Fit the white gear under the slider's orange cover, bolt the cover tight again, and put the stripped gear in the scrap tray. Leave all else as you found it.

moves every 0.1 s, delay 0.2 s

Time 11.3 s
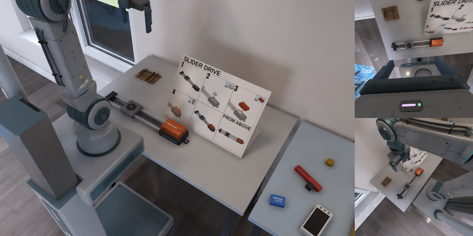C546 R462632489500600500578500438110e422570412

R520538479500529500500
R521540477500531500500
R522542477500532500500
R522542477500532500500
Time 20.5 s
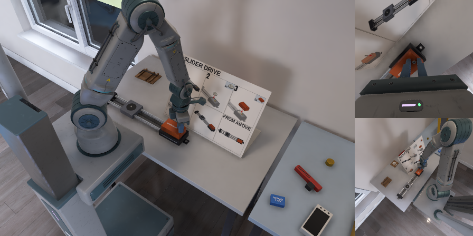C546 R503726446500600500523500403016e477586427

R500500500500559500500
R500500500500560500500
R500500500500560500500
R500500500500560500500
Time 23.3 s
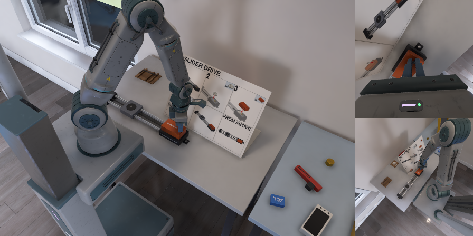C546 R503726446500600500517500401009e476585429

R499499500500440501500
R499499500500440501500
R499499500500440500500
R499499500500440500500
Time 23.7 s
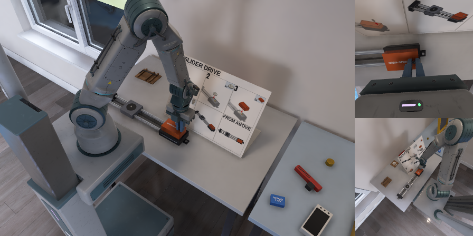C546 R503726446500600500587500451009e479586422

R499499500500440500500
R499499500501440500500e508508474
R500499500501440500500
R500499500500440500500
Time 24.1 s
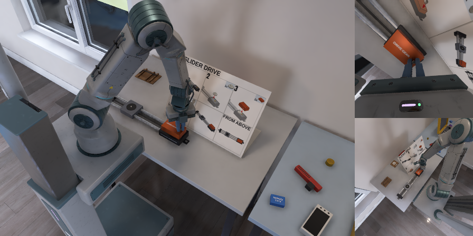C546 R503726446500600499592500538009e482588414

R500499500500440500500
R500499500500440500500e508512475
R500499501501444500500
R500499501501465500500
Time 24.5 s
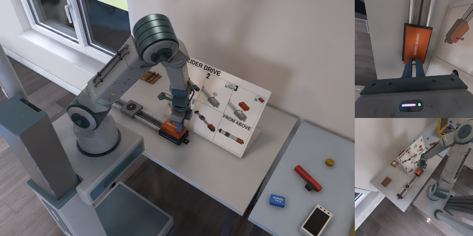C546 R503726446500600499528501596009e486592403

hold
hold
R500499500500500500500
hold
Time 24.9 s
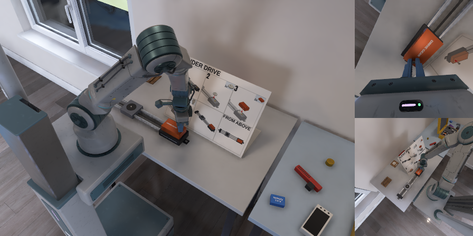C546 R503726446500600500486500599009e488596397

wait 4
R500498500
hold
hold
R500500500
hold
hold
hold
R500500500500500500510
R500500500500500500507
hold
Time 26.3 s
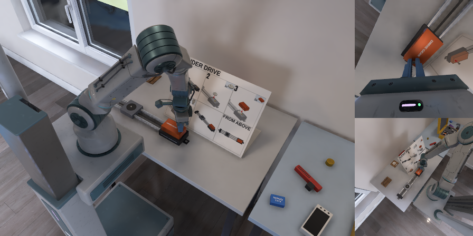C546 R503726446500600500486500599009e488596397

hold
R500499500500509500500
R500499500500532500500
R499499500500552500500
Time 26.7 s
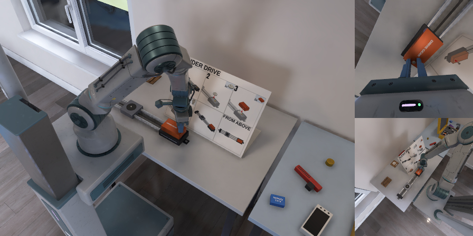C546 R503726446500600500487500599016e488596397

R499499501500559500500
R500499500500560500500e491490521
R500500500500560500500
R500500500500560500500
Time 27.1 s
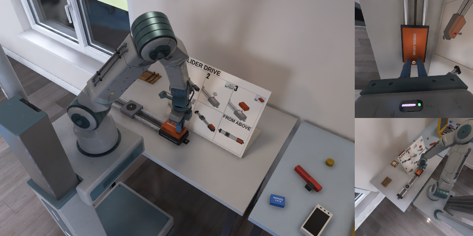C546 R503725446500600500548500587016e485591404

R500500500500560500500
R500500500500560501500
R500500500500560501500
R500500500499560500500e494496518
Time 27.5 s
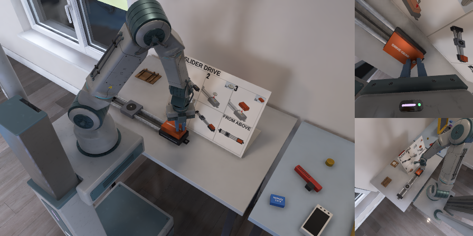C546 R503725446500600500600500506016e481588414

R500500500499560500500
R500500500500560500500
R500500500500560500500
R500500500500560500500
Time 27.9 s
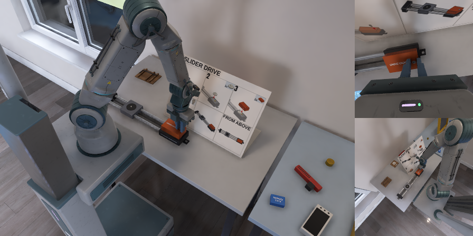C546 R503725446500600500567500425016e478586422

R500500500500560500500
R500500499500560500500
R500500500500560500500
R500500500500560500500
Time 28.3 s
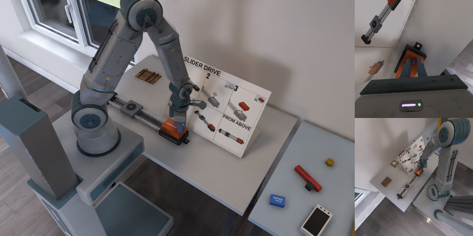C546 R503725446500600500494500400016e475585430

R500500500500560500500
R500500500500560500500
R500500500500560500500
R500500500500559500500e495501513
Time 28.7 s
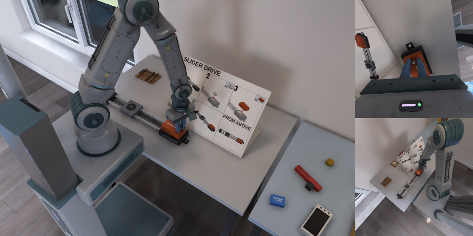C546 R503725446500600500418500442016e473585437

R500500500500559500500
R500500499500560500500
R500500500500560499500
R500500500500551500484
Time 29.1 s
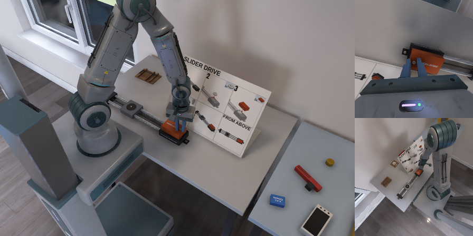C546 R503725446500600500408500538016e470586443

R500500500500528500500
hold
hold
R501500499500490500500
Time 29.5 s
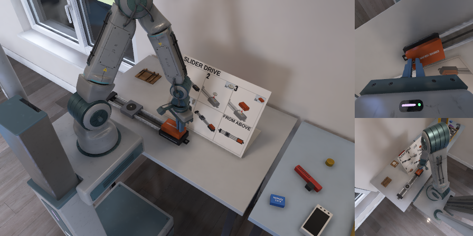C546 R503725446500600500444500583008e468587450

R500500499500467500500
R500500500500448500500
R500500500500440500500
R500500500500439500500e508497480
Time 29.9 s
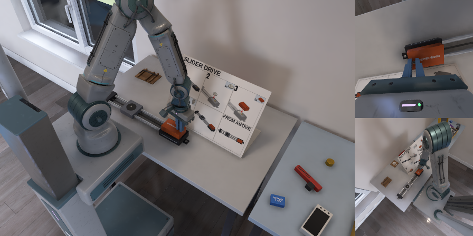C546 R503725446500600500421500562008e468586448

R500500500500440500500
R500500500500440500500
R500500500500440500500
R500500500500440500500
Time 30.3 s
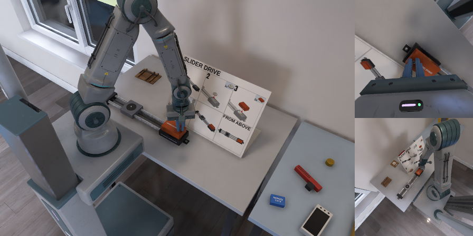C546 R503725446500600500403500477008e471585440

R500500500500440500500
R499501500500440500500
R499501500500440500500
R499501500500440500500e508502480
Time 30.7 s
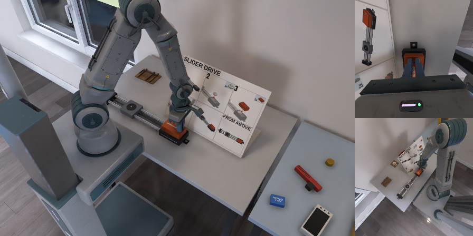C546 R503725446500600500458500409008e474585434

R499501500500441500500
R499501500500441501500
R499501500500440501500
R499501500500440500500
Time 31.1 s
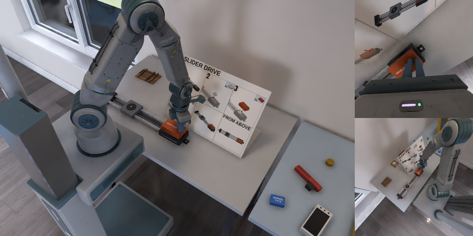C546 R503725446501600500544500410008e477585426

R499501500500440500500
R499501500500440500500
R499501500500440500500
R500501500500440500500
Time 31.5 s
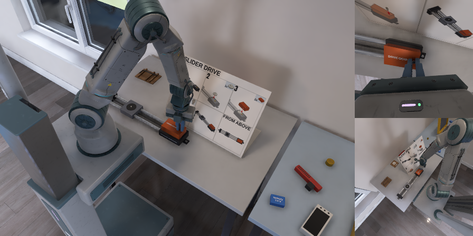C546 R503725446500600500598500479008e480587418

R500501500500440500500
R500501500500440500500e510510475
R500501500501440500500
R500501500501440500500
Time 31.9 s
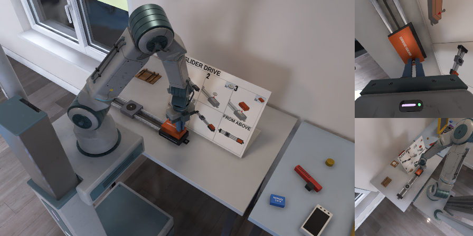C546 R503725446500600500578500563008e483589410

R500501500500440500500
R500501500500450500500
R500501500501473500500
R500501500500491500500
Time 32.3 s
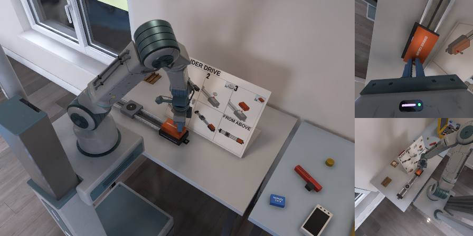C546 R503725446500600499501501600008e487594400

R500501500500499500500
hold
R500500500500500500500
hold
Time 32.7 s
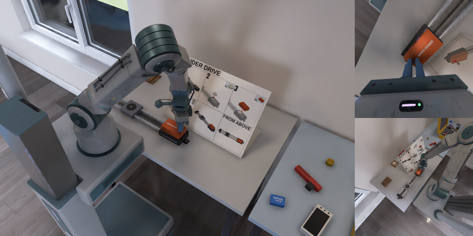C546 R503725446500600500485500599008e488595397

hold
hold
R500500500500500500510
R500500500500500500508
hold
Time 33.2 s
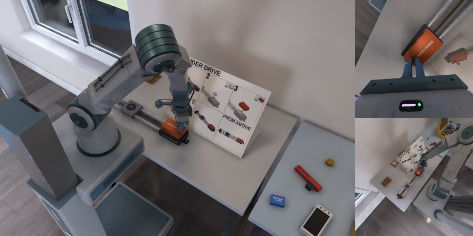C546 R503725446500600500485500599008e488595397

hold
R500500500500507500500
R500500500500529500500
R500501500500549500500
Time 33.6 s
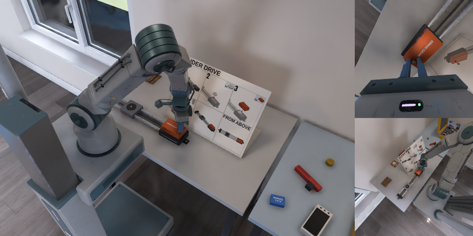C546 R503725446500600500486500599016e488595397

R500500501500558500500
R500500500500560500500e493491521
R500500500500561500500
R500500500500560501500
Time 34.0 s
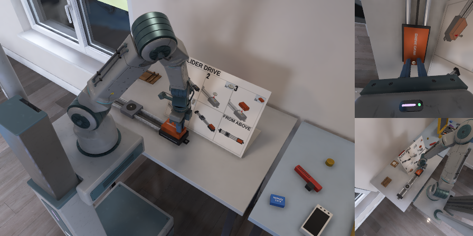C546 R503725446500600500554500584016e485592404

R500500500500560501500
R500500500500560500500
R500500500500560500500
R500500500499560500500
